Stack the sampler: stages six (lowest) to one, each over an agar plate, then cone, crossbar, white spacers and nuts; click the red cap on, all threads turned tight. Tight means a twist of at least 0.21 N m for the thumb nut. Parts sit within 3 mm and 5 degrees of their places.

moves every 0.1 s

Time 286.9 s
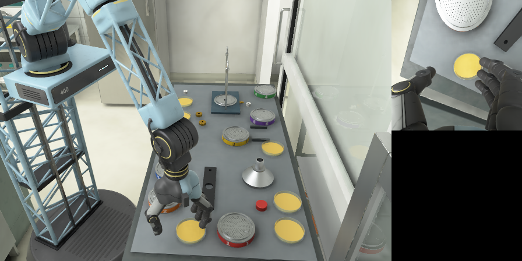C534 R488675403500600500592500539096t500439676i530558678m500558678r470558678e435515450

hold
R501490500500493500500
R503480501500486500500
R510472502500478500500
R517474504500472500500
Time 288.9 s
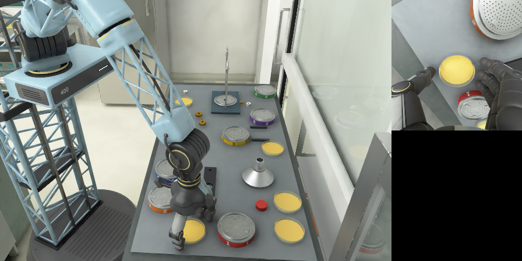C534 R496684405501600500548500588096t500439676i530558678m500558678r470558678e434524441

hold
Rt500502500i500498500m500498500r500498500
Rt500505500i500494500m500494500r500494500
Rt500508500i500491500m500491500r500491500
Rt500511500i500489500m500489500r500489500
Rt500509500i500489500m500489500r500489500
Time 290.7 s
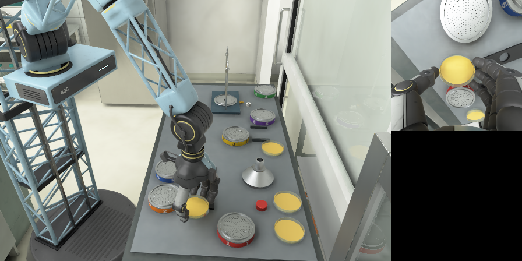C534 R499672420501600499554500584080t500448676i530543678m500552678r470543678e435513451

R512476556500506501500
R513477557500506500500e509475541
R512477556500506500500
R512476556501506500500
R512476556501506501500
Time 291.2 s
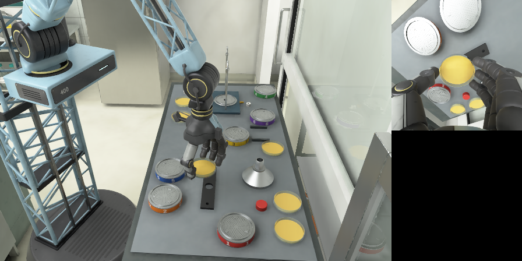C534 R505660450501600499563500578080t500448676i530543678m500552678r470543678e439500472

R512477556501506501500
R512477557500506500500
R512476557500506500500
R512476556500507500500
R513477556501507501500
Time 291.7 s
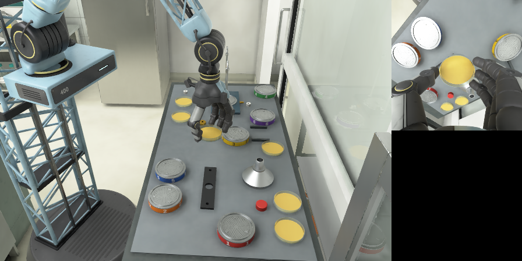C534 R512648479501600499572500570080t500448676i530543678m500552678r470543678e438491492

R512477556501506501500
R513476556500506500500
R512476556500506500500
R513477556500506500500
R512477556501506500500
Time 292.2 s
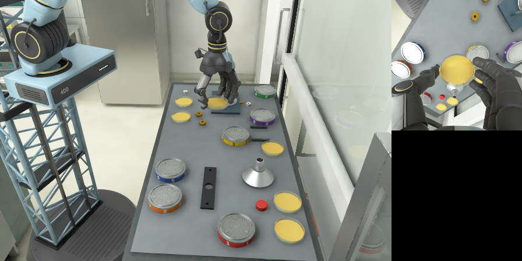C534 R518636509500600499579500561080t500448676i530543678m500552678r470543678e436485509

R512477556501506500500
R512476556500506500500
R512477556500506500500
R513477556500506500500
R512477556501506500500
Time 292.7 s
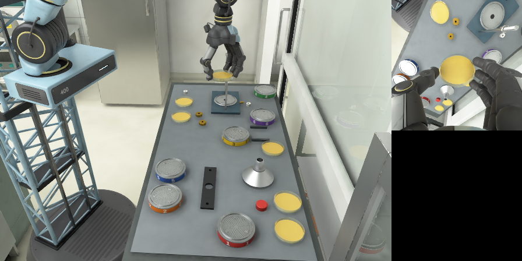C534 R524624538500600499585500552080t500448676i530543678m500552678r470543678e435483522

R513477556501506500500
R513477556500506500500
R512477556500506500500
R512477557500506500500
R512478557500506500500
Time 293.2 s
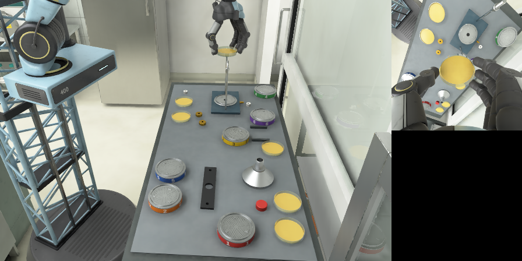C534 R531611567500600499591501542080t500448676i530543678m500552678r470543678e436484534

R512483556500506500500
R511502551501506500500
R509520542501506499500
R506530525500505499500
R502527510500503500500
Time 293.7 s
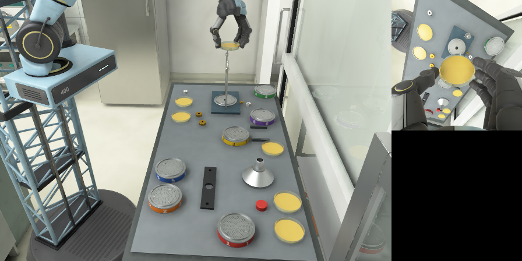C534 R535617588500600498595501532080t500448676i530543678m500552678r470543678e444491546

R500516501
hold
hold
hold
hold
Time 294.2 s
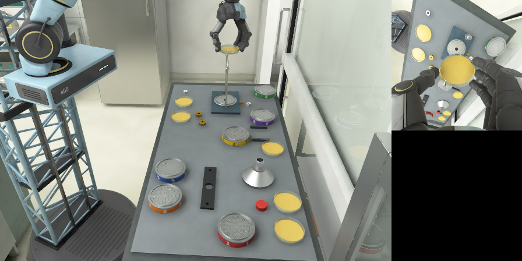C534 R535620588500600499595501532080t500448676i530543678m500552678r470543678e445493546

R496500501501499499500
R493500502502497498500
R494499501
R498499500501499499500
hold
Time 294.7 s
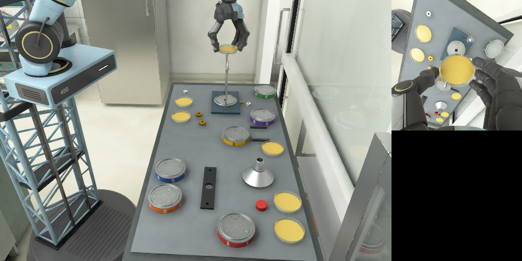C534 R534620589502600501594498535080t500448676i530543678m500552678r470543678e443491545

R500500500
R499501499
R500510499
R500522500
R500537500
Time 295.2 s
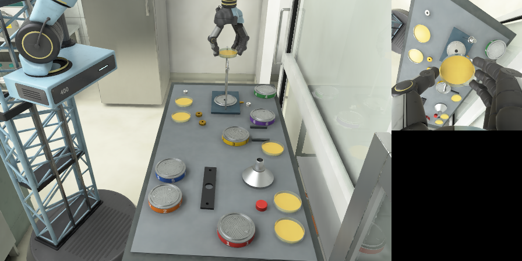C534 R534626589502600501594498535080t500448676i530543678m500552678r470543678e445492546

R500547500
R499554499
R499555499
R499555500
R499555500
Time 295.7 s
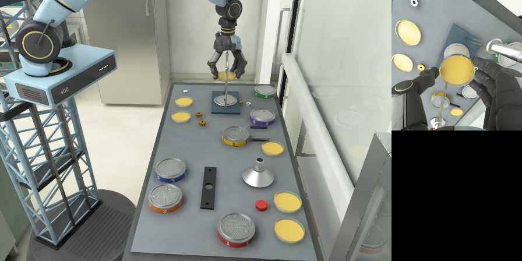C534 R534654589501600501594498535080t500448676i530543678m500552678r470543678e457504550

R500554500
R500550499i500498500m500492500r500498500
R499538499
R499526499
R499512500
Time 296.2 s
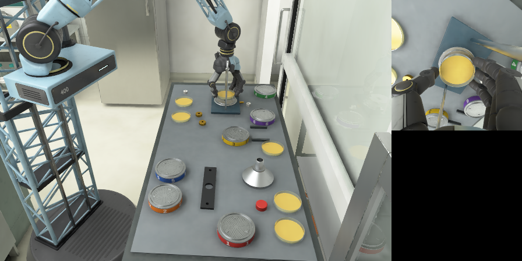C534 R534674589502600501594498535080t500448676i530542678m500551678r470542678e467516554

R499504500
hold
hold
R501504500
R501508501
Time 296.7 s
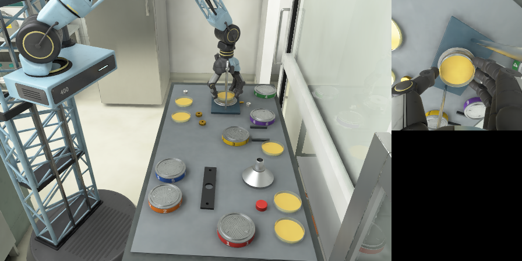C534 R534676589502600501594498535080t500448676i530542678m500551678r470542678e467517554

R501510501
R501508500
R500505499
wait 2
R499500500t500503500i500499500m500496500r500499500
R499499500t500499500i500499500m500499500r500499500
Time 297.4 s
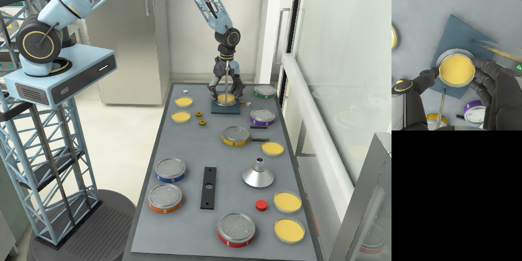C534 R534679589502600501594498535080t500448676i530542678m500552678r470542678e469520555

R500499500i500501500m500501500r500501500
R500497500t500499500
R500488500i500502500m500501500r500502500
R500475499t500499500i500502500m500501500r500502500
R500458499t500495500i500506500m500505500r500506500
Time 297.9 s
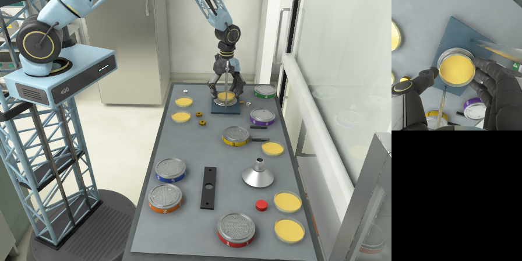C534 R534674589502600501594498535083t500446676i530544678m500553678r470544678e467516554

R500446499t500492500i500512500m500509500r500512500
R501439500t500489500i500516500m500511500r500516500
R501438499499500501500t500488500i500515500m500511500r500516500
R501439499t500488500i500513500m500511500r500514500
R502439498t500491500i500510500m500509500r500510500
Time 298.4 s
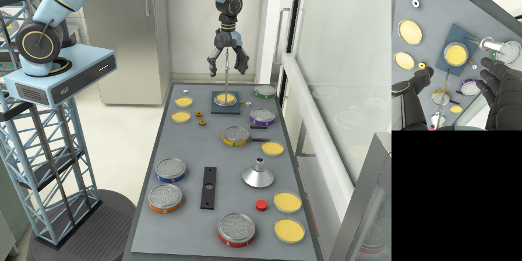C534 R534644589502600501594498535111t500433676i530563679m500567679r470563679e454500549

R506440495t500495500m500504500
R512442489500501501500t500499500
R522453480m500498500
R532465470
R540484463
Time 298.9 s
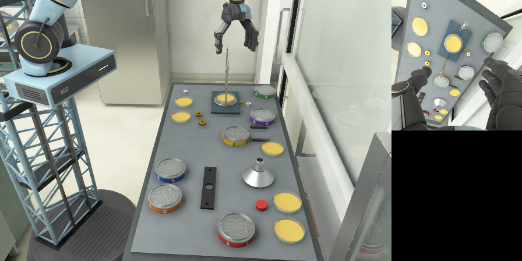C534 R542617581502600501594498534117t500430676i530569679m500570679r470569679e447493542

R544501459t500499500e525520489
R544516460499500501500
R542525463
R537534466
R532542469
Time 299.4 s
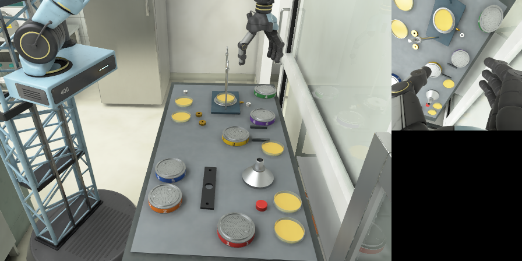C534 R564625561500600500594500534118t500429676i530569679m500570679r470569679e462507536

R525550476
R518556484
R510560491
R505561495
R501560498
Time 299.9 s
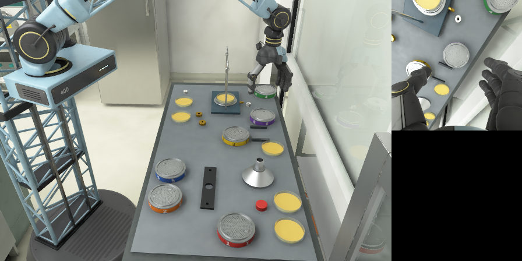C534 R572653553500600500594500534118t500429676i530569679m500570679r470569679e476525534

R500557500
R499546500
R499532500499501500500
R499516500
R499505501500500499500
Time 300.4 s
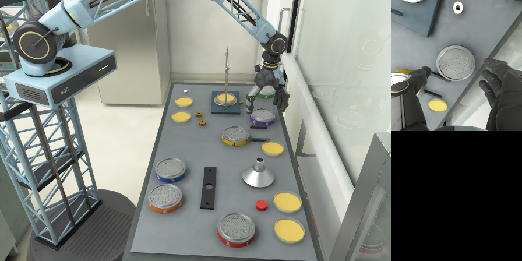C534 R573674553499600499594501533118t500429676i530569679m500570679r470569679e482536535

hold
hold
hold
hold
R498507500
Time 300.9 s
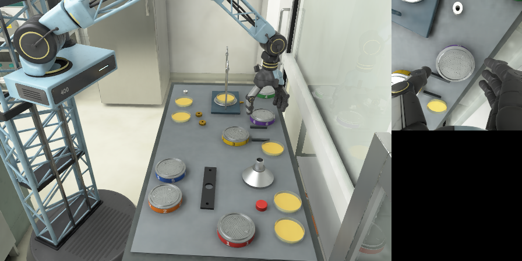C534 R572674553500600499594500533118t500429676i530569679m500570679r470569679e482536535

R496514501
R496519501
R498519501
R499516500
R500511500
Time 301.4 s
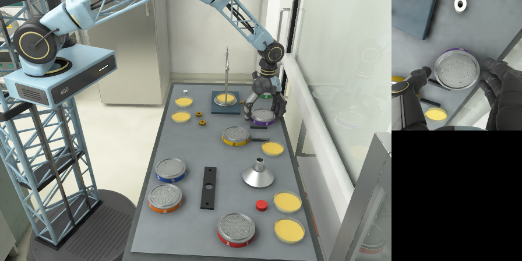C534 R571682554500600499594500533118t500429676i530569679m500570679r470569679e484540536

hold
R499501500
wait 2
R500500500t500501500
Rt500505500i500496500m500496500r500496500
Rt500508500i500493500m500493500r500493500
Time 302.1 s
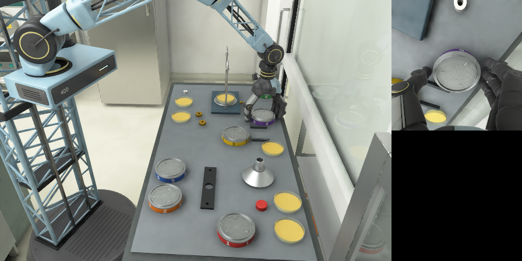C534 R571684554500600499594500533113t500431676i530567679m500568679r470567679e484541536

Rt500511500i500490500m500490500r500490500
Rt500509500i500489500m500489500r500489500
Rt500503500i500491500m500489500r500491500
Rt500497500i500502500m500501500r500502500
Rt500502501i500503500m500499500r500503500
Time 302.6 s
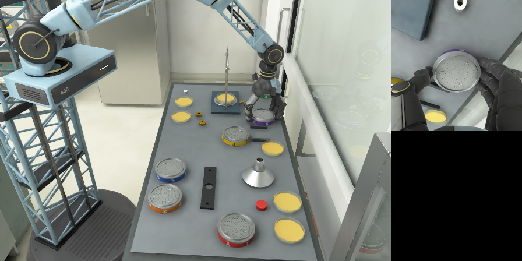C534 R571684554500600499594500533103t500435676i530557679m500561678r470557679e484541536

Rt500509501i500501500m500497500r500501500
Rt500509501i500498500r500498500
R500498500t500512500i500492500m500490500r500492500
R500491500m500488500
R500481500t500511499i500493500m500487500
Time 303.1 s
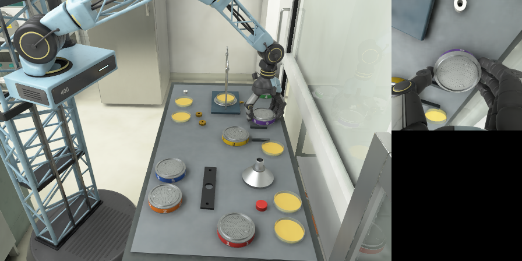C534 R571682554500600499594500533099t500439677i530555679m500562678r470554679e484540536

R500465500m500487500
R500452500
R500442500
R500439499
R499437501
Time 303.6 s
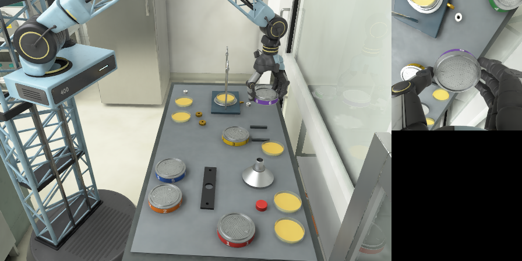C534 R571658554501600499594499534099t500439676i530555679m500561678r470554679e476526534

R496438503
R491439508
R485442514
R478448522
R471455528500501501500
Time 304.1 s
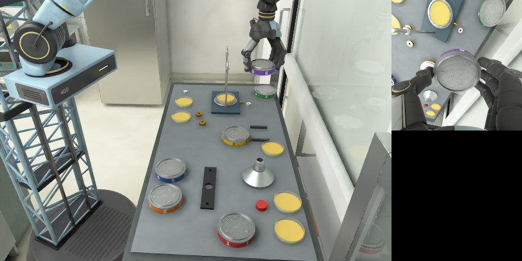C534 R564626561501600499594499533099t500439676i530555679m500561678r470554679e464508536

R465464534
R461471537
R458477540
R458481540
R459489539
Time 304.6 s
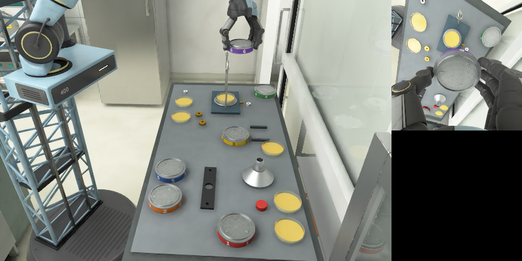C534 R543613581501600499594499533099t500439676i530555679m500561678r470554679e448494543

R462499535
R474511524
R488518511
R498515502
hold
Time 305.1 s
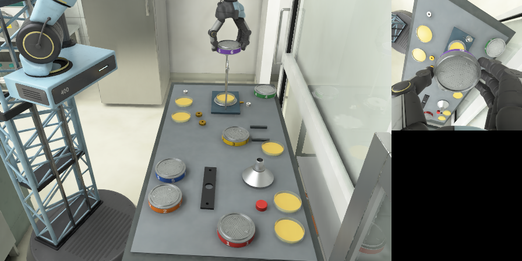C534 R534619589500600499595500533099t500439676i530555679m500561678r470554679e444492547

hold
hold
R500511500
R500525500
R499542499
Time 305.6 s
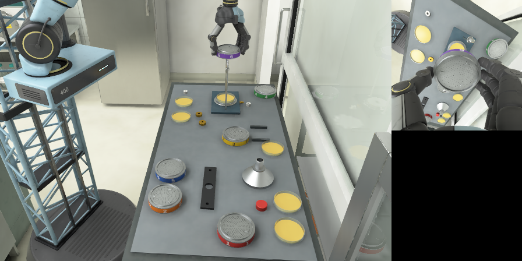C534 R534625589500600499594500533099t500439676i530555679m500561678r470554679e446493548

R499552499
R498559499
R499559500
R499559500
R499559499
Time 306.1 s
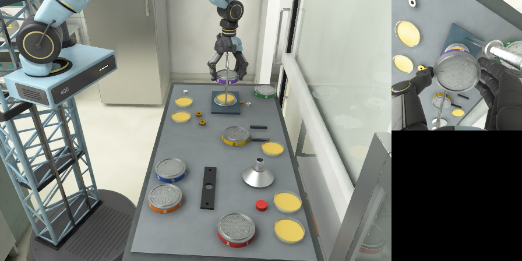C534 R534656589500600499595501533099t500439676i530555679m500561678r470554679e458506552

R499556499
R499550500
R499537500
R499524499
R500514499
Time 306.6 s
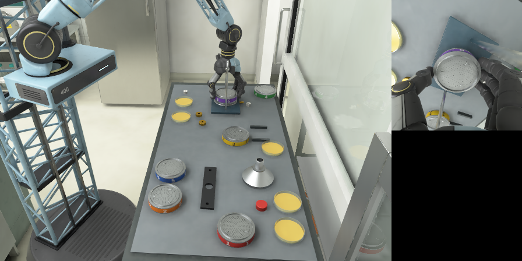C534 R534677589500600499595501533099t500439676i530555679m500561678r470554679e468519556

R500509499
R500505500
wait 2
Rt500509500i500497499m500491500r500498499
Rt500503500i500499500m500497500r500499500
Rt500499500i500501500m500501500r500501500
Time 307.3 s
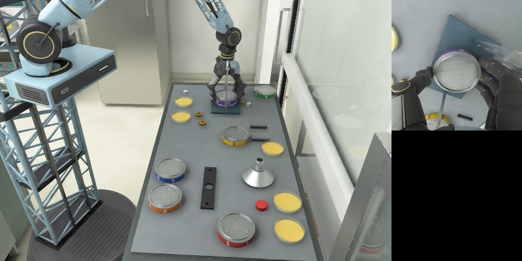C534 R534679589500600499595500533100t500438676i530555678m500561678r470554678e469520556

R499496500
R500486500t500499500i500501500m500501500r500501500
R500473500t500499500i500501500m500501500r500502500
R500456499t500497500i500503500m500503500r500504500
R500443499t500494500i500509500m500507500r500509500
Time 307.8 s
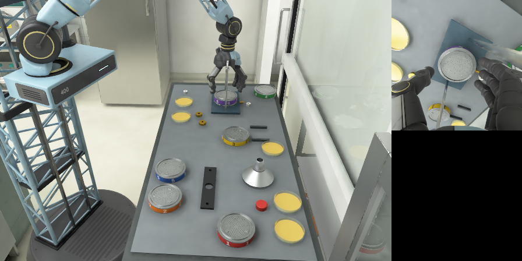C534 R534665589500600500594500533105t500435676i530557678m500564678r470557678e464514555

R500436500t500493500i500511500m500508500r500511500
R500435500t500495500m500505500
R501435501t500498500m500501500
R500436501m500499500
R497436500m500498500
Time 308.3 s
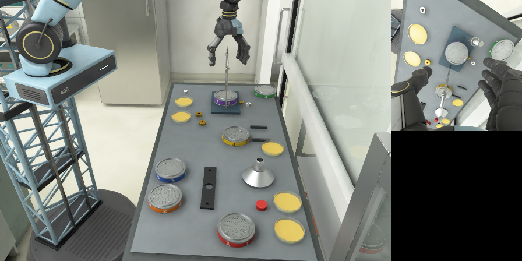C534 R534632589501600500594499533115t500431676i530567679m500569678r470567678e450497549

R491440500m500498500
R474455500
R457476501
R449504501500499501500
R449526501
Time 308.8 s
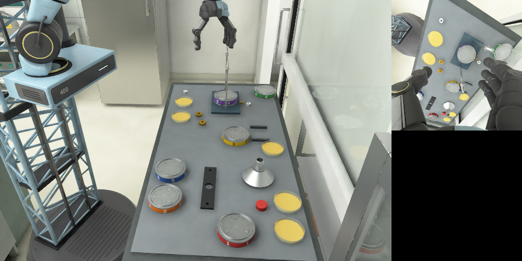C534 R516619590501600500594499533114t500431676i530567678m500568678r470567678e434484545

R451541500
R453544500
R455546500
R459549500500500500500
R467554500
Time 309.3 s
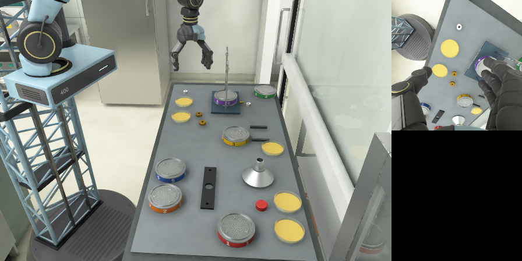C534 R493644590500600499594500534114t500431676i530567678m500568678r470567678e432484549

R473557500
R480559500
R486558499
R492547499500499500500
R497533499
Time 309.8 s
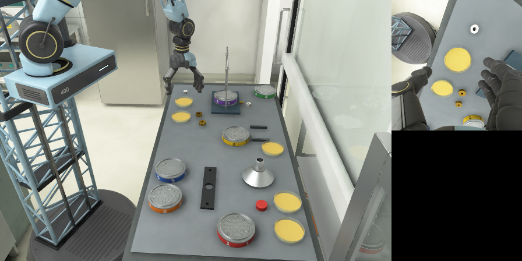C534 R485671590500600499594501534114t500431676i530567678m500568678r470567678e445497560

R500516500
hold
hold
hold
hold
R499507503t500501500i500499500m500499500r500499500
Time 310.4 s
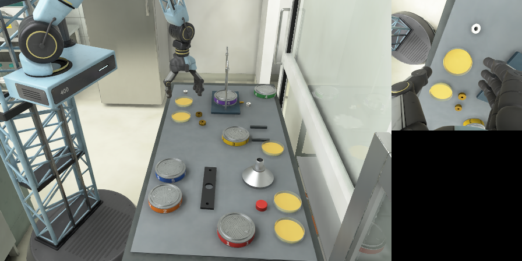C534 R486674590500600499594500534114t500431676i530567678m500568678r470567678e448500562

R499514505t500505500i500496500m500495500r500496500
R500520505
R500520502i500496500m500495500r500496500
R500516499i500496500m500495500r500496500
R500511499t500502500i500496500m500495500r500496500
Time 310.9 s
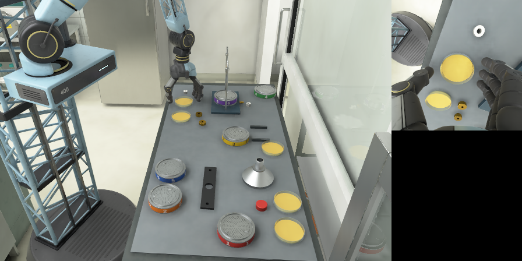C534 R485683592500600499594500534104t500435676i530562678m500562678r470562678e452506567

R500505500t500502500i500496500r500496500
Rt500503500
Rt500501500i500501500r500501500
Rt500503500i500499500m500498500r500499500
Rt500501500
Rt500504500i500495500m500495500r500495500
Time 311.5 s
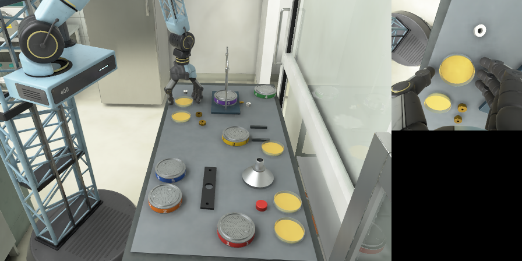C534 R485684592500600499594500534096t500438676i530559678m500557678r470559678e453507568

Rt500507500i500492500m500492500r500492500
Rt500510500i500490500m500490500r500489500
Rt500510500i500489500m500489500r500489500
Rt500508500i500490500m500495500r500490500
Rt500495500i500495500m500501500r500495500
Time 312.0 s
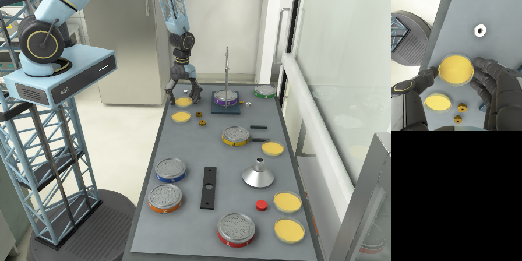C534 R485684592500600499594500534081t500445676i530545678m500550678r470544678e453507568

Rt500501500i500500499m500499500r500500499
Rt500504500i500500499m500497500r500500499
Rt500508500i500499500m500496500r500499500
R500499500
R500491500i500498500m500494499r500498500
R500480500t500505499i500498500m500493499r500498500
R500462500
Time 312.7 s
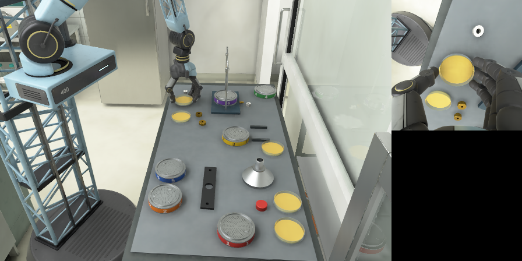C534 R485680592500600499594500534080t500447676i530543678m500551678r470543678e451504566

R500448500500501500500i500498500m500492500r500498500
R504439499t500506500
R510437499
R520438499
R528441499
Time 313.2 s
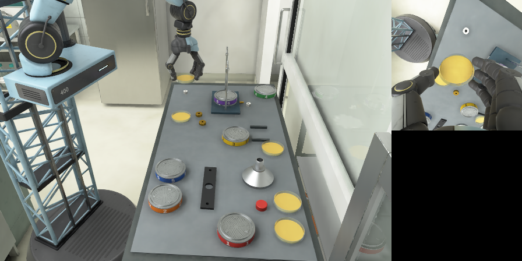C534 R489651591501600500594499534080t500447676i530542678m500550678r470541678e435487554

R538447498
R546454498
R553462498500501501500
R558468497
R560473497
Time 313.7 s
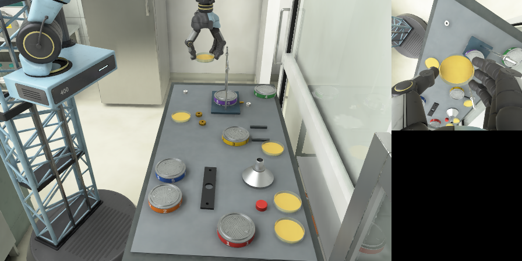C534 R513627590500600499594501533080t500447676i530542678m500550678r470541678e435486547

R558476497
R546481498
R533487498500501499500
R517493499
hold
